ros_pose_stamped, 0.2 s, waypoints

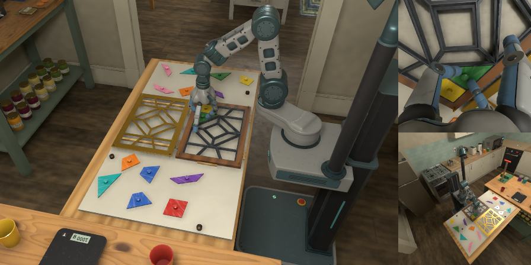R 481 -66 892, -1 0 -100, 100 -9 -1, 25, tips 0 -22 157, 107 0 151, 0 22 157, -111 0 149. Base. Camera 242 1056 1894, 16 -70 -70, -98 -22 0
pose: {position: {x: 0.4810, y: -0.0658, z: 0.8921}, orientation: {x: -0.738, y: -0.675, z: 0.001, w: 0.003}}
gripper: {position: 0.0245}
thumb: {thumb_x: 0.0000, thumb_y: -0.0217, thumb_z: 0.1569}
index: {index_x: 0.1066, index_y: 0.0000, index_z: 0.1509}
middle: {middle_x: 0.0000, middle_y: 0.0218, middle_z: 0.1566}
ring: {ring_x: -0.1108, ring_y: 0.0000, ring_z: 0.1490}
base: {forward: 0.0000, left: 0.0000, turn_left: 0.000}

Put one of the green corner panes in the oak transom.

pose: {position: {x: 0.4810, y: -0.0658, z: 0.8940}, orientation: {x: -0.735, y: -0.678, z: 0.001, w: 0.003}}
gripper: {position: 0.0318}
thumb: {thumb_x: 0.0000, thumb_y: -0.0244, thumb_z: 0.1578}
index: {index_x: 0.1196, index_y: 0.0000, index_z: 0.1419}
middle: {middle_x: 0.0000, middle_y: 0.0268, middle_z: 0.1576}
ring: {ring_x: -0.1188, ring_y: 0.0000, ring_z: 0.1430}
